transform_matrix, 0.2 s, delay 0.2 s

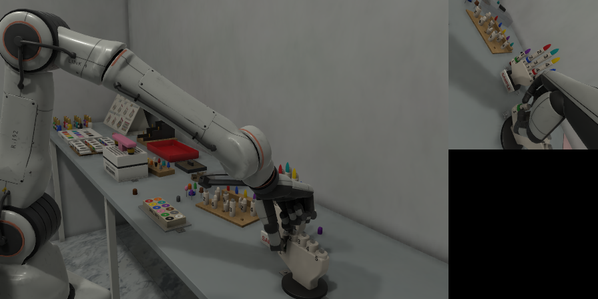R 431 -412 73, 8 -26 -96, 100 8 6, 10, tips 24 43 155, 25 87 157, 9 62 96, -14 59 86, -30 58 77. Base. Camera -328 -705 508, 82 50 -26, 53 -85 2
matrix: -0.058 0.995 0.080 0.431 0.961 0.077 -0.264 -0.412 -0.269 0.061 -0.961 0.073; gripper: 0.010; thumb: 0.024 0.043 0.155; index: 0.025 0.087 0.157; middle: 0.009 0.062 0.096; ring: -0.014 0.059 0.086; little: -0.030 0.058 0.077
base: 0.000 0.000 0.000

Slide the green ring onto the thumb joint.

gripper: 0.015; thumb: 0.024 0.041 0.155; index: 0.024 0.092 0.157; middle: 0.009 0.061 0.105; ring: -0.014 0.057 0.092; little: -0.031 0.057 0.082
